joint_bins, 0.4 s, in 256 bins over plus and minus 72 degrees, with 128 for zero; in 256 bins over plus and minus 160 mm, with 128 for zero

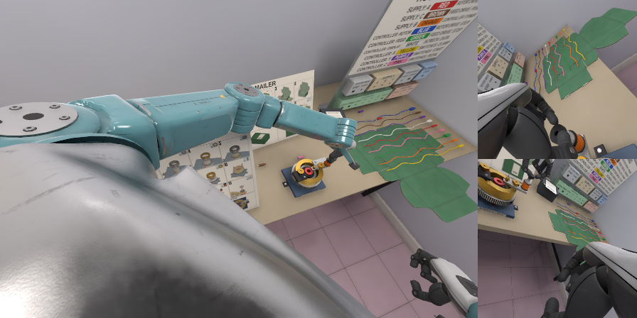R joints 8 84 -44 131 23 -41 60, 339 -329 162, 0 0 -100, 98 20 0, 16, tips 16 25 107, 17 69 107, 6 43 74. L joints 72 3 -93 59 42 -50 55, 575 -36 150, 1 1 -100, -95 32 0, 7, tips 22 -33 107, 18 -65 108, 6 -45 63. Torso joints 432. Base. Head 39 58. Camera 86 43 674, 41 33 -85, 63 -78 0

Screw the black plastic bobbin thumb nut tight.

128 128 128 128 128 128 128 42 128 128 128 128 128 128 128 128 128 128 128 128 128 128 128 128 35 127 134 129 127 123 128 128 129 130 128 128 128 128 128 128
